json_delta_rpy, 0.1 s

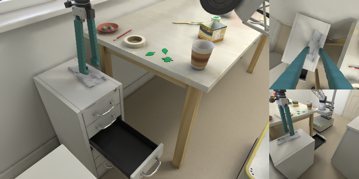R 1152 491 685, 7 2 -100, 21 -98 0, 61. Camera 394 982 1248, 52 -57 -64, -75 -67 -1

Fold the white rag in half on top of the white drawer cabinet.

{"arm": {"position": {"x": 0.9, "y": 6.6, "z": 2.8}, "rotation": {"roll": 0.3, "pitch": -1.4, "yaw": -2.2}, "grip": 0.37}}
